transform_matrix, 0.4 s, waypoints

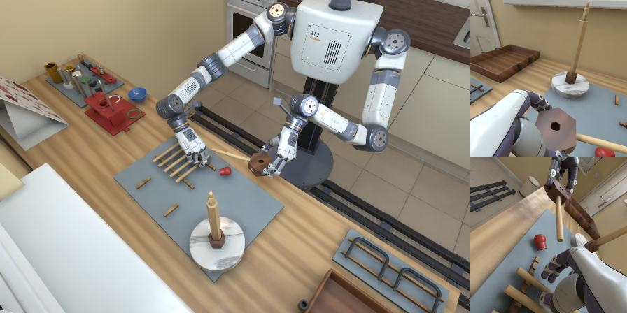R 682 -246 48, 12 6 -99, 24 97 9, 19, tips 15 30 125, 24 63 126, 7 64 125, -10 41 66, -21 39 60. L 633 -5 134, 35 -51 -79, -82 -57 1, 68, tips 15 -5 124, 24 -88 125, 6 -88 125, -10 -42 56, -22 -42 51. Base. Camera 1157 174 850, -54 -30 -78, -49 87 0
right matrix: -0.963 0.239 0.123 0.682 0.247 0.967 0.057 -0.246 -0.106 0.085 -0.991 0.048; gripper: 0.019; thumb: 0.015 0.030 0.125; index: 0.024 0.063 0.126; middle: 0.007 0.064 0.125; ring: -0.010 0.041 0.066; little: -0.021 0.039 0.060
left matrix: 0.453 -0.821 0.347 0.633 -0.645 -0.570 -0.509 -0.005 0.616 0.007 -0.788 0.134; gripper: 0.068; thumb: 0.015 -0.005 0.124; index: 0.024 -0.088 0.125; middle: 0.006 -0.088 0.125; ring: -0.010 -0.042 0.056; little: -0.022 -0.042 0.051
base: 0.000 0.000 0.000

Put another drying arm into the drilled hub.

right matrix: -0.963 0.240 0.122 0.684 0.248 0.967 0.055 -0.245 -0.105 0.083 -0.991 0.035; index: 0.024 0.064 0.126; middle: 0.006 0.064 0.125; ring: -0.010 0.040 0.067
left matrix: 0.453 -0.821 0.347 0.633 -0.644 -0.570 -0.510 -0.005 0.616 0.007 -0.787 0.134; gripper: 0.053; thumb: 0.016 -0.032 0.122; index: 0.023 -0.073 0.124; middle: 0.007 -0.075 0.124; ring: -0.010 -0.043 0.056
